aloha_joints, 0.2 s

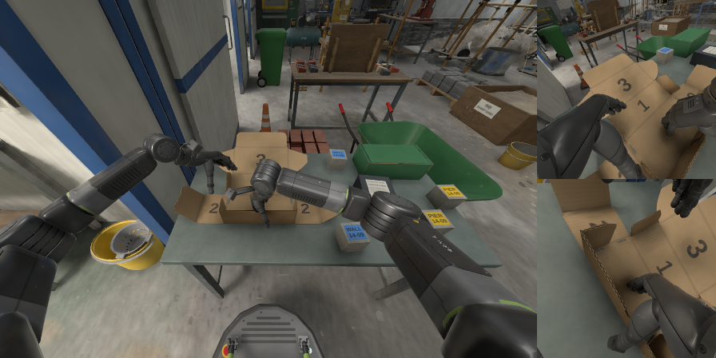R joints 64 13 -77 88 52 -86 47, 433 25 39, -35 -17 -92, 84 38 -39, 96, tips 16 -8 123, 21 106 124, 4 104 125, -12 107 122, -29 105 102. L joints 59 47 -56 92 81 -59 21, 529 154 141, -19 -40 -90, -92 39 3, 96, tips 13 29 115, 21 -104 125, 4 -106 125, -13 -107 122, -28 -104 102. Torso joints 290. Base. Head 0 45. Camera 90 0 601, 68 0 -73, 0 -100 0
[1.036, 0.813, -0.969, 1.611, 1.421, -1.021, 0.362, 1.00, 0.013, 0.029, 0.115, 0.021, -0.104, 0.125, 0.004, -0.106, 0.125, -0.013, -0.107, 0.122, -0.028, -0.104, 0.102, 1.125, 0.219, -1.343, 1.544, 0.909, -1.504, 0.819, 1.00, 0.016, -0.008, 0.123, 0.021, 0.106, 0.124, 0.004, 0.104, 0.125, -0.012, 0.107, 0.122, -0.029, 0.105, 0.102, 0.290, 0.000, 0.000, 0.000, 0.000, 0.777]

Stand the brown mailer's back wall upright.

[0.987, 0.780, -0.964, 1.571, 1.359, -0.933, 0.500, 1.00, 0.013, 0.029, 0.115, 0.021, -0.106, 0.125, 0.004, -0.107, 0.125, -0.013, -0.107, 0.122, -0.028, -0.104, 0.103, 1.115, 0.206, -1.347, 1.495, 0.942, -1.501, 0.783, 1.00, 0.015, -0.008, 0.123, 0.021, 0.106, 0.124, 0.006, 0.128, 0.119, -0.012, 0.107, 0.121, -0.029, 0.105, 0.102, 0.289, 0.000, 0.000, 0.000, 0.000, 0.776]
